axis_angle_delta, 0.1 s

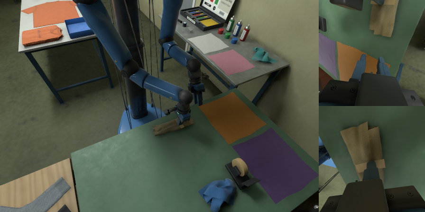R 470 79 187, 0 0 -100, 100 -1 0, 0. L 424 221 252, 51 0 -86, -86 0 -51, 30. Base. Camera 896 -270 1007, -56 28 -78, 42 91 2

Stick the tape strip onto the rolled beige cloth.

right position: 0.0 -0.1 -0.5; rotation: -0.06 1.00 -0.01 0.2
left position: 0.1 0.0 -0.1
